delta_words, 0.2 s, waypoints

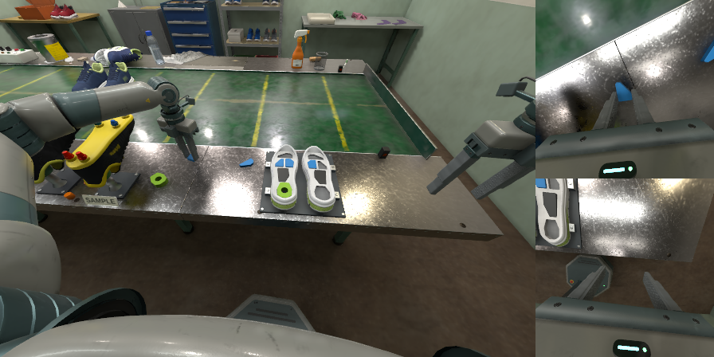R 442 336 250, 0 100 0, 99 0 -14, 88. L -315 499 547, 0 100 0, 94 0 -34, 32. Base. Head 8 49. Camera 543, 0 76 65, 100 0 0

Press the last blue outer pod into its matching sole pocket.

R near 1 L right 15 up 26 near 2 tipaway 0 close 11 B500500500 E500500
